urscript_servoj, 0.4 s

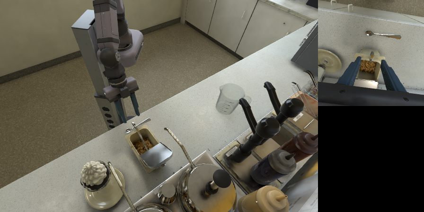R joints 75 17 122 24 25 -50, 219 -400 157, 25 -24 -94, 71 71 1, 56. Torso joints 910. Camera 402 -811 806, -9 60 -79, 98 17 3
servoj([1.3029, 0.2974, 2.1281, 0.4228, 0.4416, -0.8738])
rq_move(143)
set_torso([0.910])

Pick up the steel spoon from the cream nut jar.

servoj([1.2909, 0.3809, 2.1224, 0.4965, 0.3685, -0.9441])
rq_move(169)
